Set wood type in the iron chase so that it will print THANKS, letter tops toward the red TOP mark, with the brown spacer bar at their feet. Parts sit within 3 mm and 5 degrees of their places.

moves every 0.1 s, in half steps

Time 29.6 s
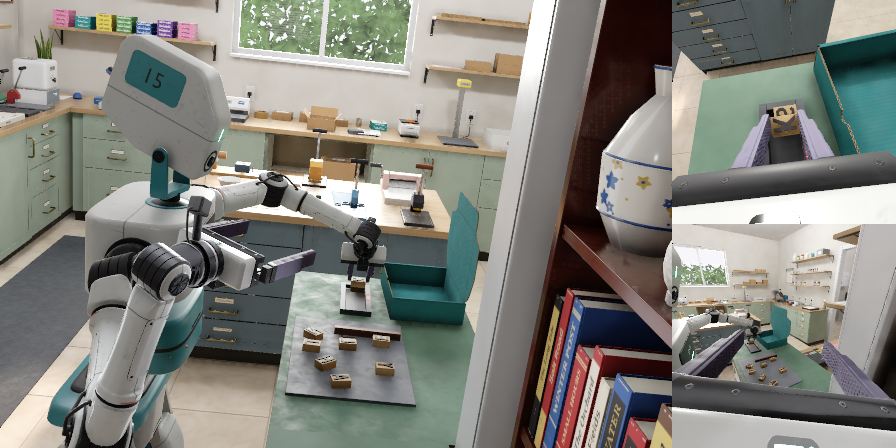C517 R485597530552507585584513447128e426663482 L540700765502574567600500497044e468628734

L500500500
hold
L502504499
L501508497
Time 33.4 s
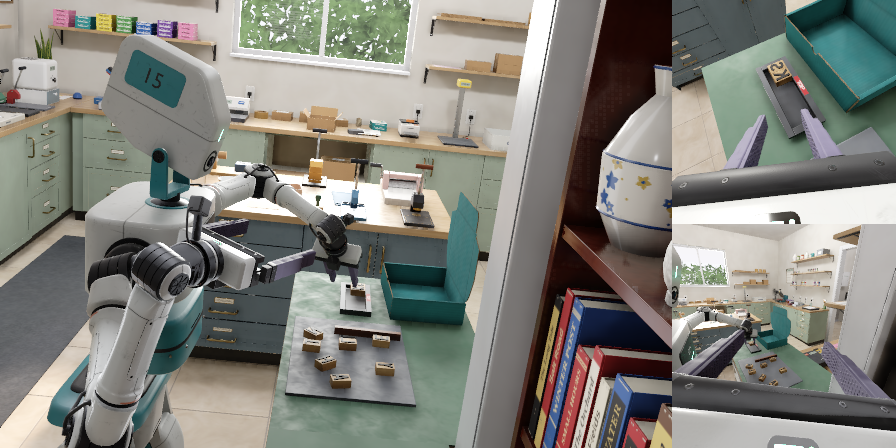C517 R485597530552507585584513447128e426663482 L527690730523576561594499465056e458624740

L463502400496520502500
L463504400496520502500e531490481
L463504400499522503500
L464506402499522503500
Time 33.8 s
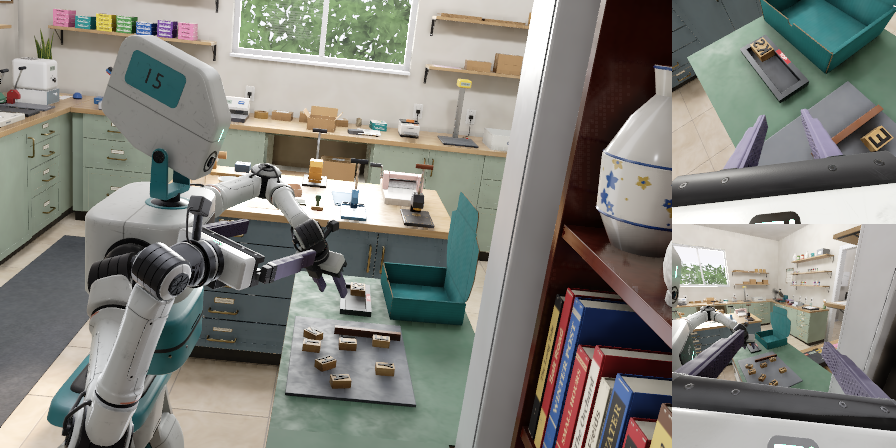C517 R485597530552507585584513447128e426663482 L519690708532577555587499450056e464623736

L464510402497522504500
L464514407497520504500
L468518416497518504500e554498451
L475522434498514501500
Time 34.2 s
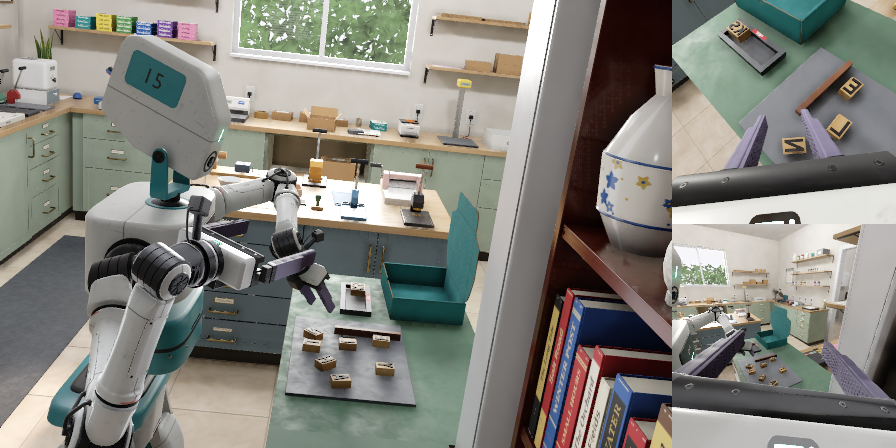C517 R485597530552507585584513447128e426663482 L511692688539578548578500437056e476623726

L485524460498508501500
L493520481
L498510492
hold
